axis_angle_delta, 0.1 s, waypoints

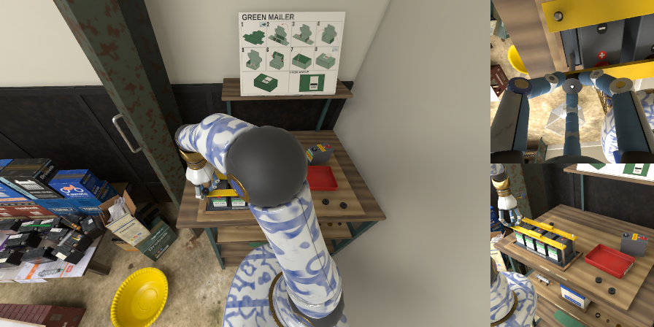R 396 284 989, -1 0 -100, -64 -77 1, 22, tips 0 -18 145, 16 9 146, -17 10 146. Base. Camera 20 148 1549, 67 -2 -74, -4 -100 0

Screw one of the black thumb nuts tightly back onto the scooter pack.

position: -0.1 0.0 0.1; rotation: 0.00 0.00 1.00 35.7; gripper: 2.5; thumb: 0.0 -0.2 0.0; index: 0.2 0.0 0.0; middle: -0.2 0.1 0.0
base: 0.0 0.0 0.0
